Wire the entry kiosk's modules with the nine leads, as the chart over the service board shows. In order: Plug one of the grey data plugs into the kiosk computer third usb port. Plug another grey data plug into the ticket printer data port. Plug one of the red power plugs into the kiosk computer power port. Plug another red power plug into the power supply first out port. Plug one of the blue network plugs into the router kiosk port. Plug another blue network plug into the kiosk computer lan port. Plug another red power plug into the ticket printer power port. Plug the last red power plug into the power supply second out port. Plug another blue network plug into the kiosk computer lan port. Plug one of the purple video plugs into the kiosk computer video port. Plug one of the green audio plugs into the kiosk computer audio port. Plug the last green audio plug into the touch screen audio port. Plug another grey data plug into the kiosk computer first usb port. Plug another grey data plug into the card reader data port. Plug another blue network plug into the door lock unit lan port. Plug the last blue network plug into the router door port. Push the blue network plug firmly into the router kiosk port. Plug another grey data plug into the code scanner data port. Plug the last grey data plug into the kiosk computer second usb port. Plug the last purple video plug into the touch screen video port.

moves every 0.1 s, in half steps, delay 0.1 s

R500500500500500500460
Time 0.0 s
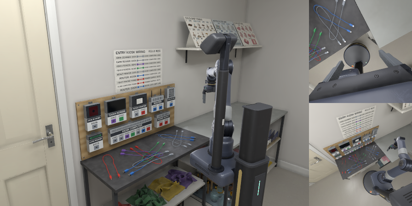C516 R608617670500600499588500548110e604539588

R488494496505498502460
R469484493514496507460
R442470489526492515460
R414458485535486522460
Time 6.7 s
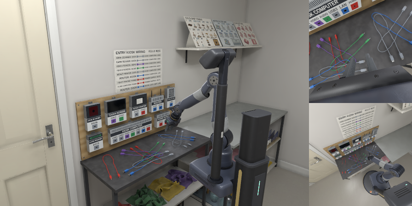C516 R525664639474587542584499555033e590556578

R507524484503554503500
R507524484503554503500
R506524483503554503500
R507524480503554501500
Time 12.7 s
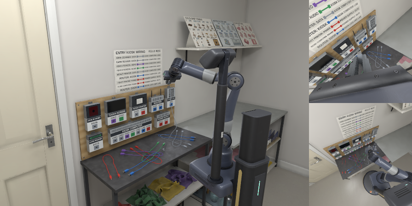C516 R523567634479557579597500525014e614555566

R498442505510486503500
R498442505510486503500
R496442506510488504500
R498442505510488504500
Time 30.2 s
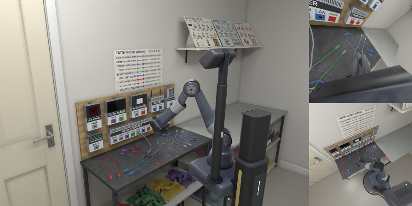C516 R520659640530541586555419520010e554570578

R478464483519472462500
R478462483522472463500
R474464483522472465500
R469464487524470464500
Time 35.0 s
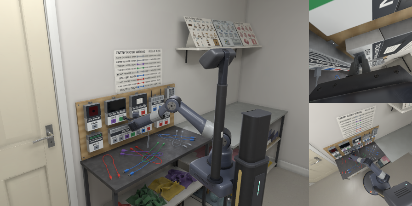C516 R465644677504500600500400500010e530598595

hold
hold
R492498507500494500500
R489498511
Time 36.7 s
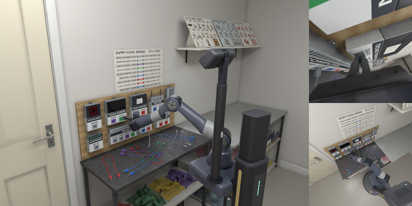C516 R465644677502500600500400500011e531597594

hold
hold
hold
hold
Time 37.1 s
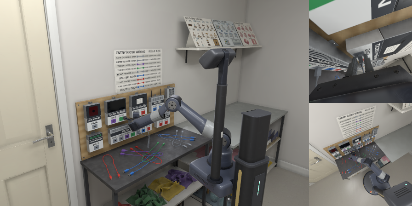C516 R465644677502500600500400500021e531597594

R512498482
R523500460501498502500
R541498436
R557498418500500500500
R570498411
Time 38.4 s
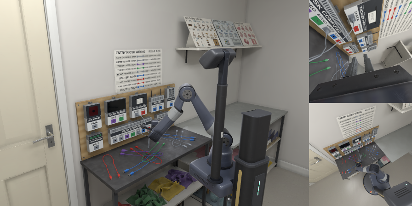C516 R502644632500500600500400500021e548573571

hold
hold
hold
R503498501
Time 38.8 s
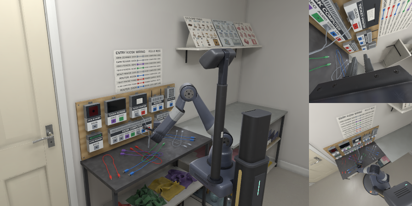C516 R504644631501500600500400500021e549573570

B499501500
B497508500
B494522500
B490537500
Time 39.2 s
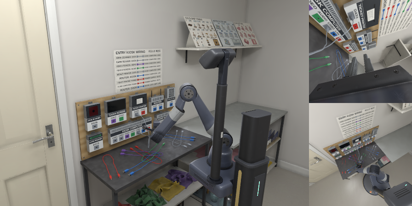C516 R501644628501500600500400500021e546573567

B487548500
B486552500
B487548500
B489540499
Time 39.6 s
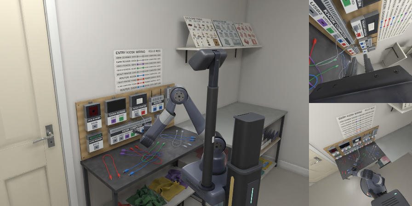C516 R484644612501500600500400500021e530573552

B492529499
B496513500
hold
hold
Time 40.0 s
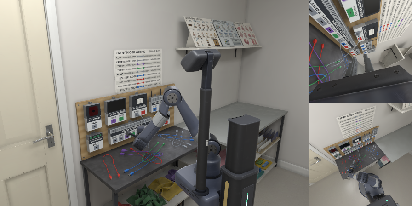C516 R480644607501500600500400500021e524573547

hold
hold
hold
hold
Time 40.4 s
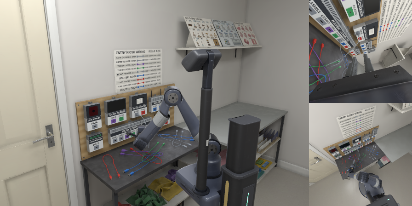C516 R479644607501500600500400500021e524573547

R497502497493496505506
R491506493487492512500
R484510487481486516500
R478514483473482519500
R475514480467480520500
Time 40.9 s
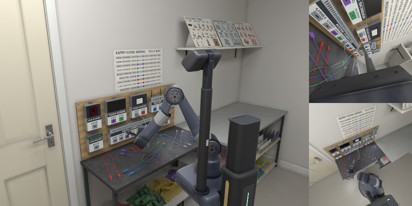C516 R476646605493510599509401511027e529569546

R474516478462478518500
R473516476460478514500
R473516476460478512500
R473516476460476508500
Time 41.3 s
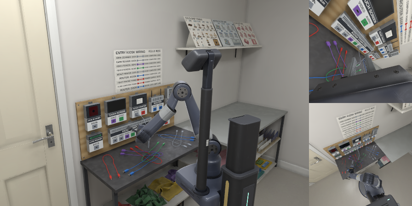C516 R470650600475535590517410540027e540563546

R475518476458476504500
R476518473457476500500
R476516473457476496500
R476514473458474491500
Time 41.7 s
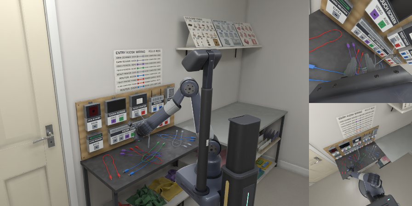C516 R464654595461560570509427568027e549560548

R478514472461472488500
R480514472462472485500
R480514472463472483500
R479514470464470480500
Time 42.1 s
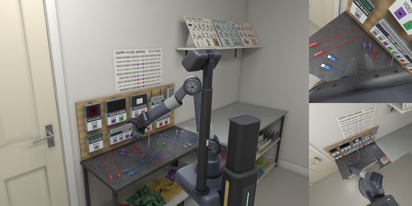C516 R459658589457580541489450586027e551559551

R480514467466466479500
R479518463468460479500
R476520462470456480500
R473522459476450484500
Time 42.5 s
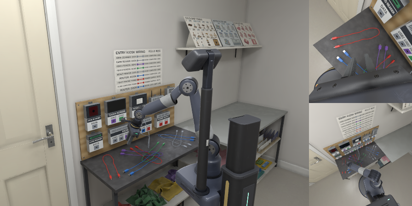C516 R454661582464593508459476588027e543563556

R470522458480448489500
R468524459484446493500
R466526460486444497500
R466528460486444503500
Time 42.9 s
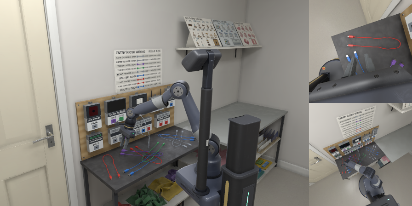C516 R447667573474595483427492568027e531570561

R466528460486444508500
R466528460486444512500
R464530459484446513500
R466530460483446511500
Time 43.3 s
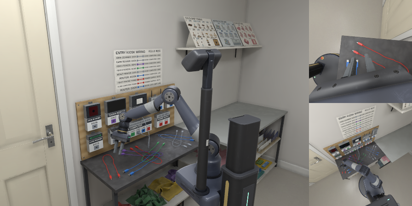C516 R439673564480590463406493533027e519579564

R468530459482446509500
R472534462483446507500
R478542468486446502500
R486556477491446493500
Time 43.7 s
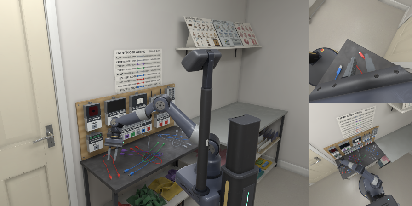C516 R432681556494584446401489494027e506596566

R497566486497450486500
R504560494501462487500
R506544500504474490500
R505522502504488494500
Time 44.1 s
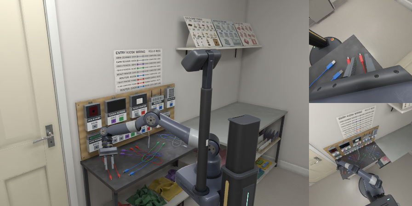C516 R431694554520582446408498462027e495616566

R504508498501496497500
hold
R502498499
hold
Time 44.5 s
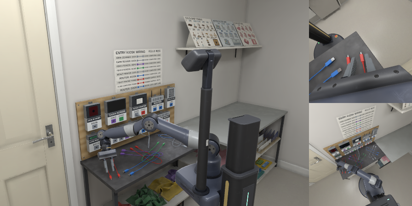C516 R431696554524582448409500458027e494618565

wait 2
R503510497500504500500
R503522492500508500500
R505532491500508500500
R503534492
R502528495501502502500
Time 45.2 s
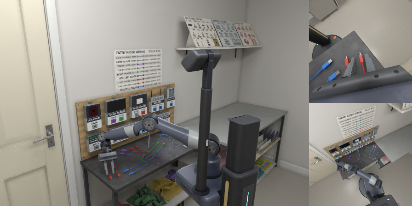C516 R431701552522582447407500463027e494619565

R503516497
R504506498
hold
hold
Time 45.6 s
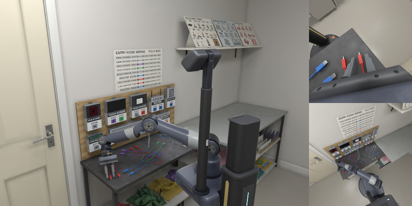C516 R431705552521582447407500463027e494620565

R502498499500500500472
hold
hold
hold
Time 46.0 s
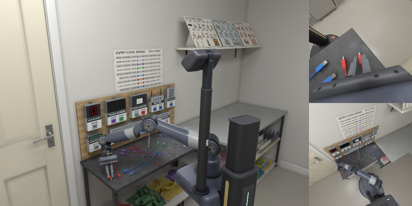C516 R431705552521582447407500463011e494620565

hold
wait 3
R503476501500502500500
R506450504501504497500
R518422518500514500500
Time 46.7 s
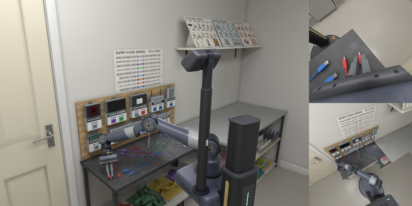C516 R432700552521582447407500465010e495616565

R533414534500528500500
R548432549500540500500
R558466558499548498500
R561484564500552500500
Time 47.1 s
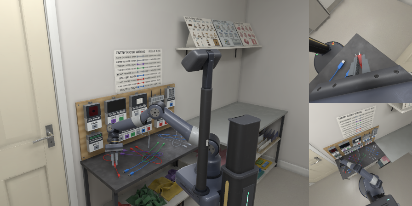C516 R441687562505582443400500492010e507596571

R559486567500552500500
R559488567500552500500
R562488568500552500500
R562488568500552500500
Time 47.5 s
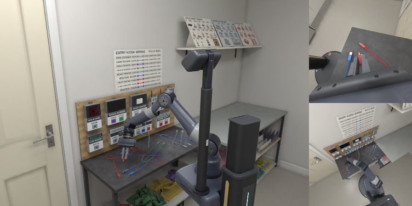C516 R454684576482582445405500531010e522582576

R563488569500552500500
R561488570500552500500
R563488569502552499500
R564488571502552499500
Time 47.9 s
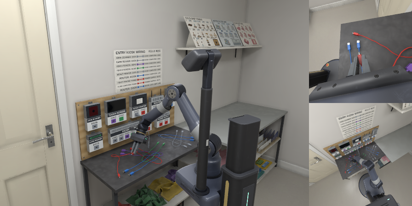C516 R467682591462582457425500566010e536573579

R563488569500552500500
R564488571500554500500
R564488571500552500500
R566490572500552500500
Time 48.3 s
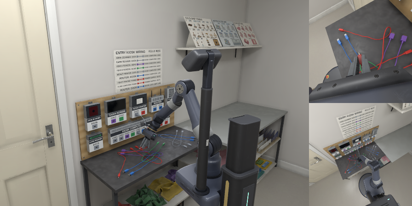C516 R481680606448582475456500590010e548567580

R567490574500552500500
R566488572500552500500
R566488572500552500500
R568488572502552499500
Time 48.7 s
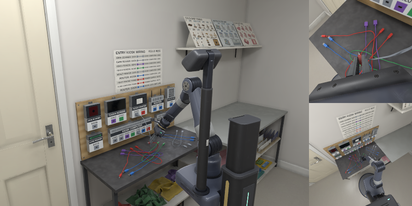C516 R495677622442581497494500600010e558564579

R569490574502552499500
R569488574500554500500
R568488572500554500500
R571488573500552500500
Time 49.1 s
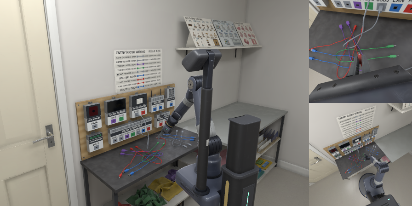C516 R510675638445581520534500594010e564562577

R569490574500552500500
R554494586500552500500
R532498599501548497500
R489506606501534497500
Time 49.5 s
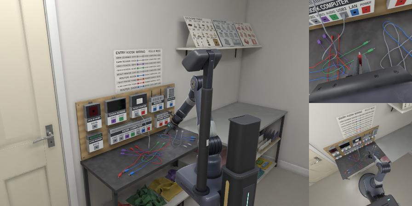C516 R522674656457582538566500575010e566563581

R448512605500518500500
R421518599500508500500
R412520592
R412522586
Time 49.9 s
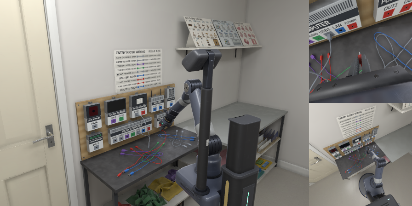C516 R508677678461582542573500568010e557573595

R417526581
R434526561
R456524540
R477512518
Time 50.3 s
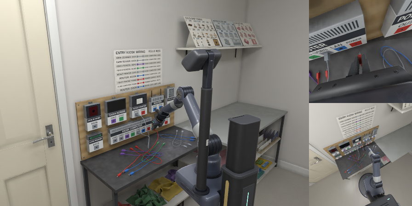C516 R495683693461582542573500568010e548585606

hold
hold
hold
hold
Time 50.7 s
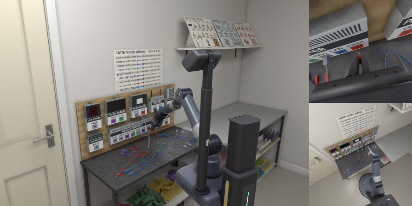C516 R493684693461582542573500569010e548586607

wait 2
R498500501
R494500502501500502500
R493500503
R493500505
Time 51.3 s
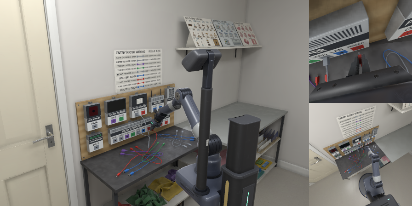C516 R492684694460581542573500569010e547587607

R493502505
R491500506
R492498507
R494498507
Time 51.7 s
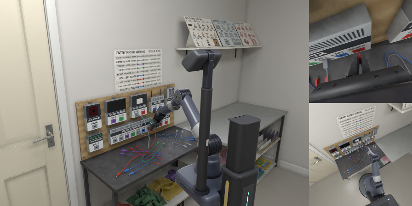C516 R490685696460581542573500569010e546589608

R494498507501498502500
R494498507
R490498508
R489498509
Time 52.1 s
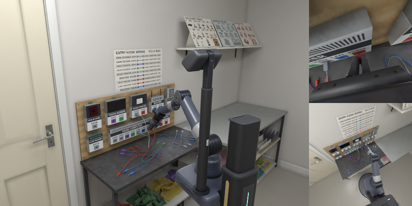C516 R489685697460581542572500569010e545590609

R487498512
R486498512
R484498515
R483498516
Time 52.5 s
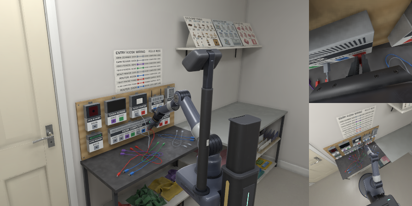C516 R488684698460582541572500569010e545592610

R483498516
R500500500500500500500
R498500501503500503500
hold
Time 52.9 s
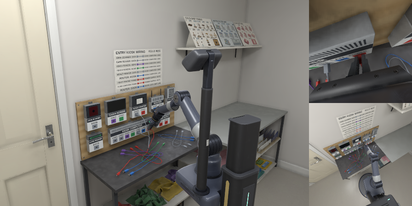C516 R488684698460582541572500569010e545591610

hold
hold
hold
hold
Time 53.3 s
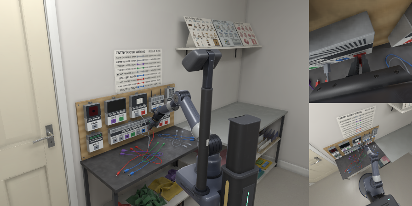C516 R488684698460582541572500569010e545591610

R499498498503500501500
R500498496
R502498495
hold
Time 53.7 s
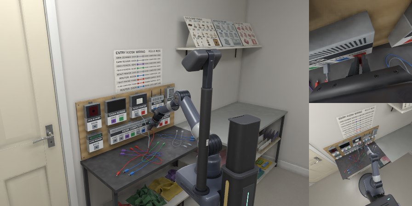C516 R488685698460581543573500569010e545591610

hold
R502498495500498500511
hold
hold
hold
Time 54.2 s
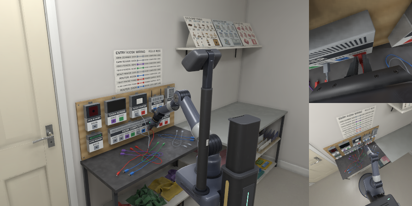C516 R488684697460581542572500569021e545591609

hold
hold
R517492484498502501506
R534486467
R556480442500496500500
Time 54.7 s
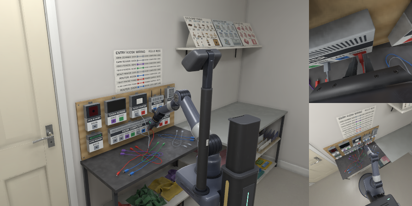C516 R491684695460581542573500569027e547587607

R573482425500492500500
R581486413500486500500
R585494407499478498500
R586498404499474498500
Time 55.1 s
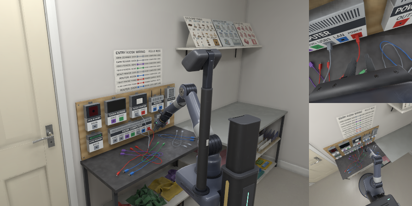C516 R506680678457581539567500574027e557574597

R579500403500472500500
R552500390500464500500
R518502380500458500500
R472502384500454500500
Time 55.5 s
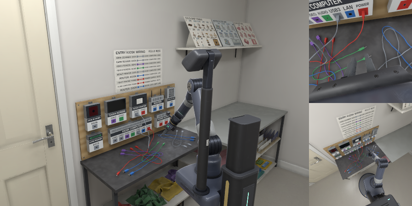C516 R519680656449581528548500588027e565566587

R436500390497450499500
R415502398497450499500
R411500402500452500500
R408500401500452500500
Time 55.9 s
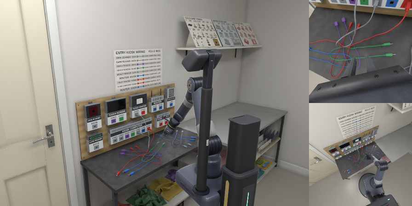C516 R505681633443582508514500599027e560565582

R409500403500452500500
R409500403498452501500
R409500403498452501500
R411500404500452500500
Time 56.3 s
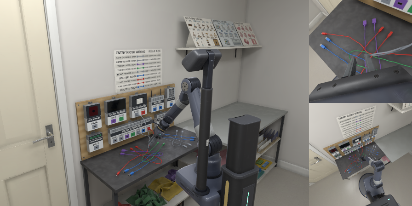C516 R486681613444582488480500598027e550566579

R411500404500454500500
R411498404499454503500
R413500404499452503500
R413500404500452500500
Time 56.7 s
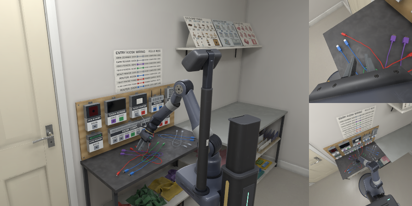C516 R467681593451582470448500585027e538570575

R414500405500452500500
R417506408498452501500
R426516414498448501500
R444538432501448502500
